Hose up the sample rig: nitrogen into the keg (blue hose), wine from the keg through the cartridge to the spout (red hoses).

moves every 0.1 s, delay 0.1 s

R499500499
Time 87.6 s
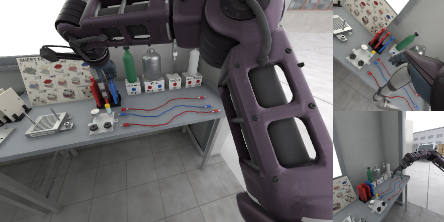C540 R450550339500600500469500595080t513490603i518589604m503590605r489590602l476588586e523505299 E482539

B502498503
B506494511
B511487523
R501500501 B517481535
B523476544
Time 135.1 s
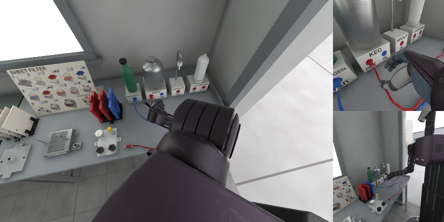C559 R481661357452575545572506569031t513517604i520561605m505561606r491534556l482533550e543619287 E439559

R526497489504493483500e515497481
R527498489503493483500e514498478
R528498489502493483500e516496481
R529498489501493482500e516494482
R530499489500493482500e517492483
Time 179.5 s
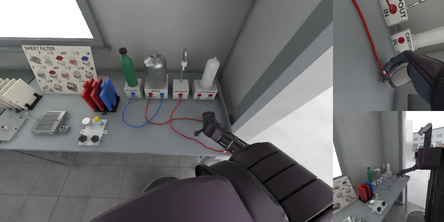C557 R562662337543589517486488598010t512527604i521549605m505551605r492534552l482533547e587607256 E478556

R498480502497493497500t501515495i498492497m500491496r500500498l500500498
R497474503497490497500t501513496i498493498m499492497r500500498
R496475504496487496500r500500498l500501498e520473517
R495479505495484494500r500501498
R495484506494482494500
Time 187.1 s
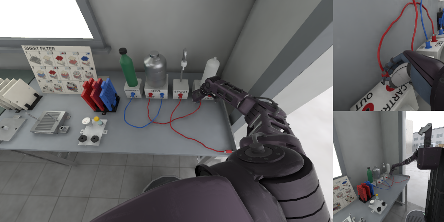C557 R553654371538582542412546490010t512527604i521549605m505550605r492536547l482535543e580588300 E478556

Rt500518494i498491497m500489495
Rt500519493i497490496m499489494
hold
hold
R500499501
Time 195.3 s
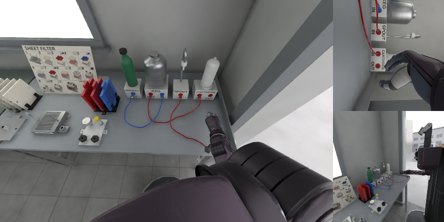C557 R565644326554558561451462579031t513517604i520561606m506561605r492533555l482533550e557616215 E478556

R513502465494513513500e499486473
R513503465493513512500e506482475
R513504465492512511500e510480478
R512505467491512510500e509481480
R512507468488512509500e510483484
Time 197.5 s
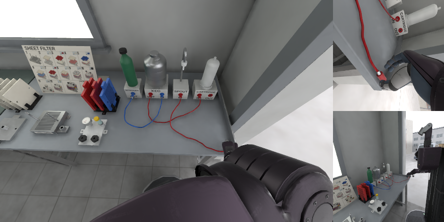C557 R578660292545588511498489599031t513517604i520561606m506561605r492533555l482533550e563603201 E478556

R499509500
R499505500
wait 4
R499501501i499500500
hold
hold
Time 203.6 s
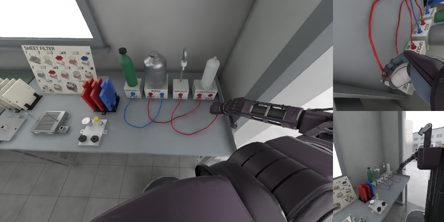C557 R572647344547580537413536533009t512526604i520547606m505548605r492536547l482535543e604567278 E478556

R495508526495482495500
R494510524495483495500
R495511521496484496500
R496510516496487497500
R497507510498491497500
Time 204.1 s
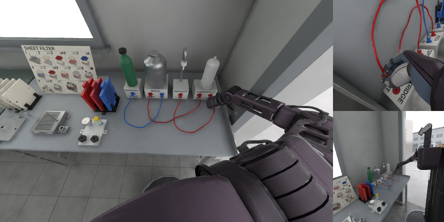C557 R571652357541580543411545503009t512525604i521546606m505548605r492536547l482535543e596580285 E478556

R498504505499495498500t502517495i496490496m500491496
R499501502t501514496i497491497m500492497
hold
Rm500493497
hold
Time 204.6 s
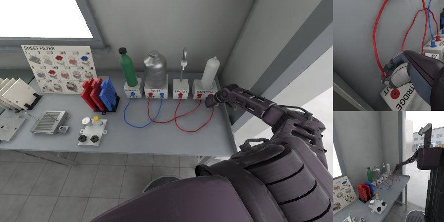C557 R570654360540580544412546496010t512524605i521546606m505548605r492536547l482535543e594582286 E478556

hold
hold
R499499498
hold
hold
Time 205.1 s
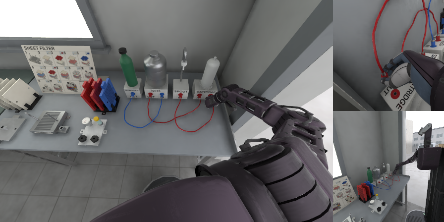C557 R570654359540580544412547496010t512524605i521546606m505548605r492536547l482535543e594582286 E478556

hold
R499499505502499500500
R499498510504498500500
R499498512505497499500
R500498512505497499500
R499498512
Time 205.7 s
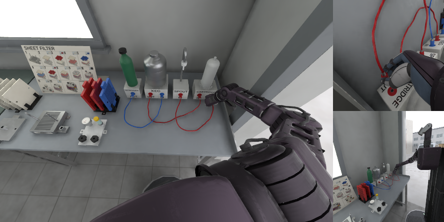C557 R570653363539577549412547496010t512524605i521546606m505548605r492536547l482535543e593583287 E478556

R499499511501499500500
R499499508
R499499505
hold
hold
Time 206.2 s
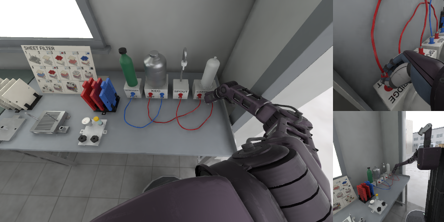C557 R570653368539577551412547496010t512524605i521546606m505548605r492536547l482535543e590585289 E478556

hold
R500500500
hold
R500499501
R500499502
R499499502
R499499503t502516495m500493496
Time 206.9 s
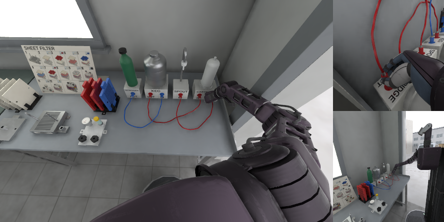C557 R571653369539577551412547495010t512524605i521546606m505548605r492536547l482535543e590586290 E478556

R499499504
R499499503
R499499502
R499499501
Rt503517494i497490495m499492496
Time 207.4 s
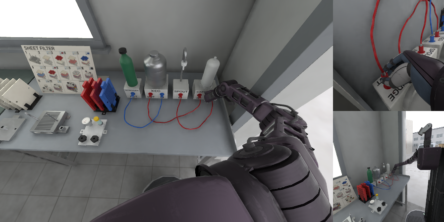C557 R571653371539577551412547495010t512524604i521546606m506548605r492536547l482535543e589586291 E478556

Rt503519493i496489495m499491495
Rt504526489i495486493m499488493
R500499502t506538479i494479489m498481489l500500501
R501499504t508543472i496475486m497478486
R502498507t509545470m497477485
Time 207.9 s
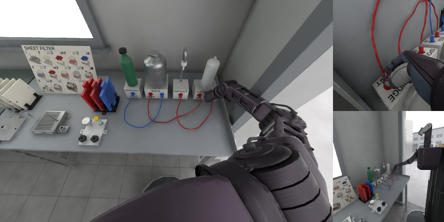C557 R570653371538577551412547495009t511525604i517546605m506548605r492536547l482535543e588586291 E478556

R502499509t509544471i494474485m497476484
R502499509t509543472l500500499
R502498510t508544470i493473485m497475484
R502498511
R502499513
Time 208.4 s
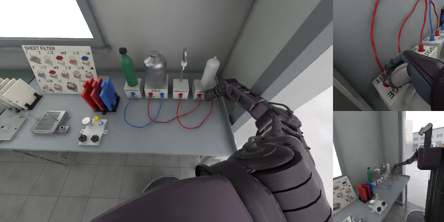C557 R571653373538577551412547495008t512527604i521546606m506549605r492536547l481535543e587587294 E478556

R502499516
R503499516
R503497513t508543471i491471484m497473483
hold
hold
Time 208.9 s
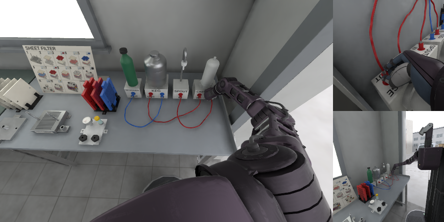C557 R572653376538578550412547494007t513530603i522548607m506551606r492536547l481535543e584588297 E478556

R502499512
Rt506540474i490470485m497472484
R501500508t504534481i491474488m498475487
R500501503t503531484i491476489m498477488
R499502500t502529486i492477490m498479489
R498502497t502528487i492479491m499481490
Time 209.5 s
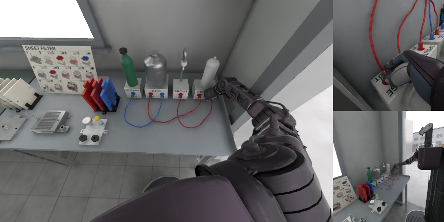C557 R571653375538577551412547495007t514528604i523547607m505549607r492536547l481535543e586587295 E478556

R498501496t502527488i493481492m499482491
R499501497t503527489i494482493m499484492
R499501497t503526489i494483493
Rt503526490
Rm496486493
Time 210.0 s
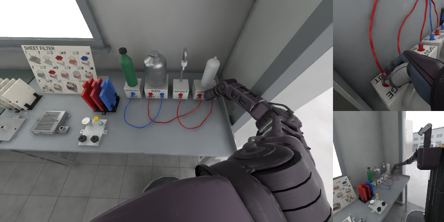C557 R571653373539576552412547496009t511525605i519545606m509548606r492536547l481535543e587587292 E478556

Rm496486494
R500500498500500500500t504528490
R500500499t503519494i499494498m497493496r500499501l501500501
Rt502503498i501510501m498508499r500497503l501498504
R501499499t502491499i501519501m499518499r500498507l500499505
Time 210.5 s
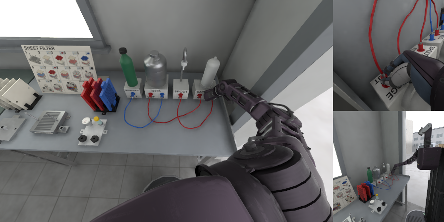C557 R570653373538576552412547496009t511523605i520543606m508546606r492536547l481535543e587587292 E478556

R499498497t502488499i501521499m500519499l501498506
R496494493t501488500i499515498m499514500r500500504
R494488488t500495500i499508498m499505500
R493481480r500500501l500500501
R492475472
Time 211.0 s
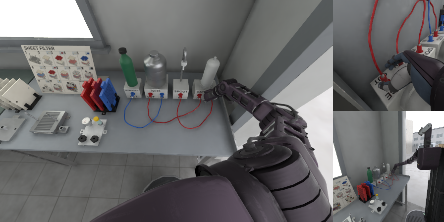C557 R569650369539576552412547496041t513512604i520566605m506567605r492533555l482532550e592583289 E478556

R493471464
R493469459
R494471459
R496474463
R497480470
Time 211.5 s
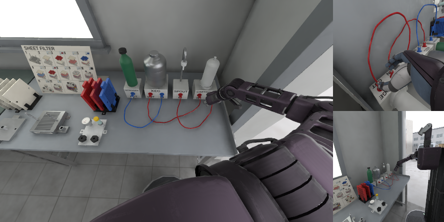C557 R566636353539576552412548496041t513512604i520566605m506566605r492534555l482533550e603564283 E478556

R497486478
R498492488
hold
hold
hold
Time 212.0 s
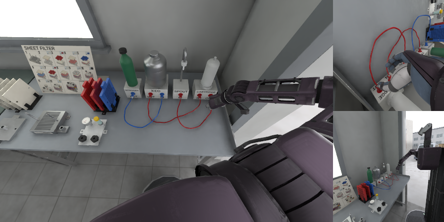C557 R566630343539576552412547496041t513512604i520566605m506566605r492534555l482533550e604545284 E478556

hold
hold
hold
hold
hold
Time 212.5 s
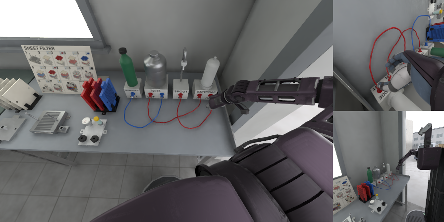C557 R565630343539576552412547496041t513512604i520566605m506566605r492534555l482533550e604545284 E478556

hold
hold
hold
hold
hold
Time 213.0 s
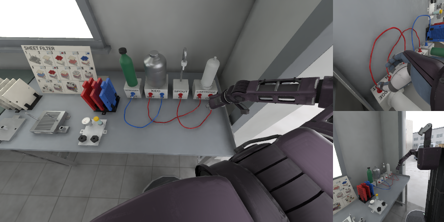C557 R565630343539577552412547496041t513512604i520566605m506566605r492534555l482533550e604545284 E478556

done
